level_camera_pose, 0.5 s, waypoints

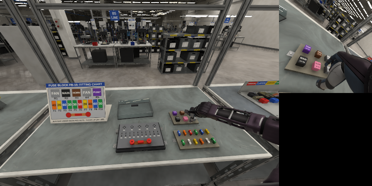R 348 512 422, 0 100 0, 33 0 94, 29, tips 13 11 105, 13 69 105, 5 37 62, -8 34 56, -18 33 50. Base. Head -14 35. Camera 599, 0 58 81, 100 0 0
R587628356500600500533500594029t500500500i500500500m500500500r500500500l500500500 B500500500 E500500

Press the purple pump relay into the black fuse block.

R573629377500600499498501600015t500502500i500496500 E499500
